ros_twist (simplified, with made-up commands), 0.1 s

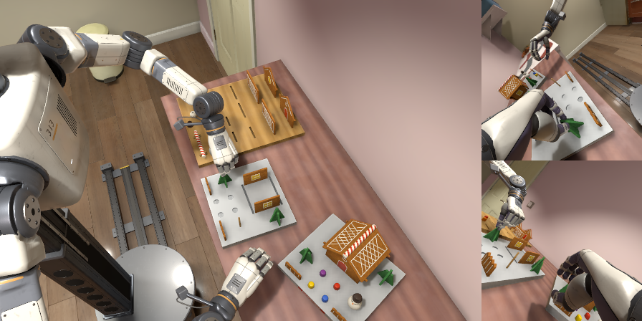R 489 -228 111, 46 49 -74, 52 53 67, 30, tips 15 24 124, 21 69 126, 4 69 125, -12 70 122, -27 72 109. L 445 98 84, 1 -4 -100, -16 99 -4, 0, tips 15 -38 125, 16 -57 125, 7 -44 67, -10 -41 59, -22 -41 53. Base. Camera 463 -589 1070, 4 59 -81, 98 -16 -7

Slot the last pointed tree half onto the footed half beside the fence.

right_twist: {linear: {x: 0.000, y: 0.000, z: 0.000}, angular: {x: 0.00, y: 0.00, z: 0.00}}
right_gripper: {position: 0.030}
right_thumb: {thumb_x: 0.000, thumb_y: 0.000, thumb_z: 0.000}
right_index: {index_x: 0.000, index_y: 0.000, index_z: 0.000}
right_middle: {middle_x: 0.000, middle_y: 0.000, middle_z: 0.000}
right_ring: {ring_x: 0.000, ring_y: 0.000, ring_z: 0.000}
right_little: {little_x: 0.000, little_y: 0.000, little_z: 0.000}
left_twist: {linear: {x: -0.001, y: 0.000, z: 0.033}, angular: {x: 0.00, y: 0.00, z: 0.00}}
left_gripper: {position: 0.009}
left_thumb: {thumb_x: -0.001, thumb_y: 0.080, thumb_z: 0.001}
left_index: {index_x: -0.009, index_y: -0.064, index_z: 0.001}
left_middle: {middle_x: 0.000, middle_y: 0.000, middle_z: 0.021}
left_ring: {ring_x: 0.001, ring_y: 0.001, ring_z: 0.021}
left_little: {little_x: -0.002, little_y: 0.000, little_z: 0.012}
cmd_vel: {linear: {x: 0.000, y: 0.000}, angular: {z: 0.00}}
